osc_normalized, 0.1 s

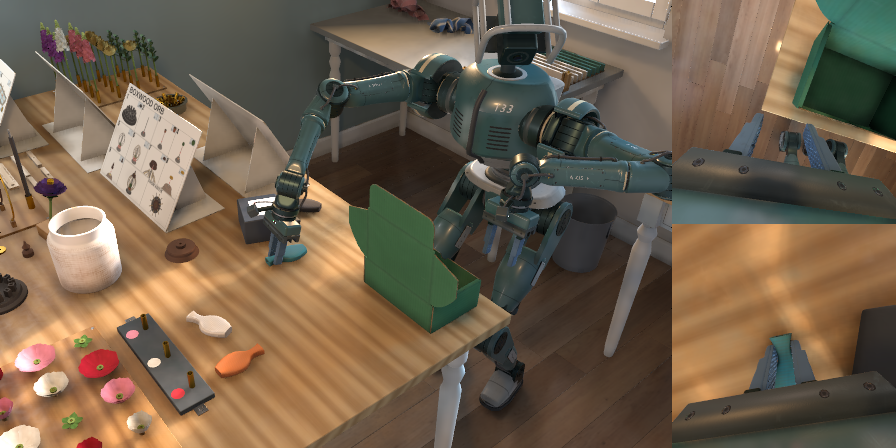R 648 -228 17, 26 -5 -96, -21 -98 0, 21. L 393 268 161, 20 0 -98, 0 -100 0, 56. Base. Camera 1521 891 1109, -57 -59 -57, -72 70 0

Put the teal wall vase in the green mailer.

[-0.002, 0.002, 0.025, 0.000, 0.000, 0.000, 0.79, 0.000, 0.000, 0.000, 0.000, 0.000, 0.000, -0.03, 0.000, 0.000, 0.000]
